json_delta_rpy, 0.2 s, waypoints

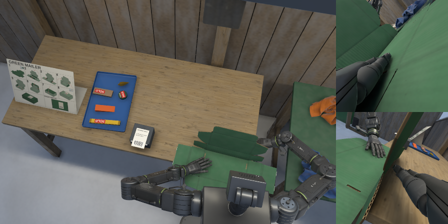R 485 -196 842, -28 20 -94, 22 96 14, 25, tips 47 87 62, 22 120 81, 4 129 86, -15 122 82, -33 103 72. L 379 127 759, 18 -33 -93, -45 81 -37, 25, tips 47 -87 63, 23 -120 81, 4 -129 85, -15 -122 81, -34 -104 70. Base. Camera -121 225 2594, 43 6 -90, 8 -100 -2

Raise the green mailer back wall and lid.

{"right": {"position": {"x": 3.0, "y": -1.8, "z": -1.6}, "rotation": {"roll": 0.0, "pitch": -0.2, "yaw": 0.2}, "thumb": {"thumb_x": -0.5, "thumb_y": 0.7, "thumb_z": 0.0}, "index": {"index_x": -0.1, "index_y": 0.0, "index_z": -0.1}, "middle": {"middle_x": -0.8, "middle_y": -0.9, "middle_z": 0.0}, "ring": {"ring_x": 0.0, "ring_y": -0.1, "ring_z": -0.6}}, "left": {"position": {"x": -5.5, "y": 3.0, "z": -16.6}, "rotation": {"roll": 2.3, "pitch": 2.5, "yaw": 2.7}, "grip": 0.13, "thumb": {"thumb_x": 0.2, "thumb_y": -0.5, "thumb_z": 0.3}, "index": {"index_x": -0.1, "index_y": 10.8, "index_z": 9.9}, "middle": {"middle_x": -2.3, "middle_y": 26.8, "middle_z": 20.0}, "ring": {"ring_x": -0.2, "ring_y": 6.1, "ring_z": 6.4}, "little": {"little_x": 0.1, "little_y": -0.3, "little_z": -0.6}}, "base": {"forward": 0.1, "left": 0.0, "turn_left": 0.0}}
